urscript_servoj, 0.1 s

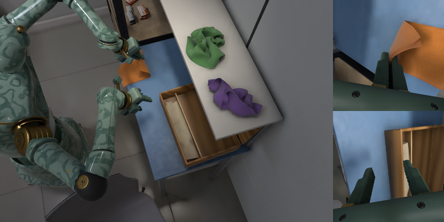R joints 149 61 -116 130 -126 83 -45, 557 -248 139, 57 3 -82, 82 4 57, 49. L joints 133 11 -109 93 -125 77 -33, 646 -12 100, 55 -9 -83, -82 13 -56, 3. Torso joints 129. Base. Camera 434 -704 1144, 18 35 -92, 90 -44 0
servoj([2.6046, 1.0604, -2.0237, 2.2679, -2.2062, 1.4499, -0.7916]) # right
rq_move(142) # right
servoj([2.3156, 0.1898, -1.8949, 1.6278, -2.1731, 1.3429, -0.5685]) # left
rq_move(249) # left
set_torso([0.129])
set_base([0.000, 0.000, 0.0000])

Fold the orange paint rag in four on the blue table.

servoj([2.3248, 0.2064, -1.9133, 1.7355, -2.2515, 1.3499, -0.4593]) # left
rq_move(255) # left
set_base([0.000, 0.000, 0.0004])
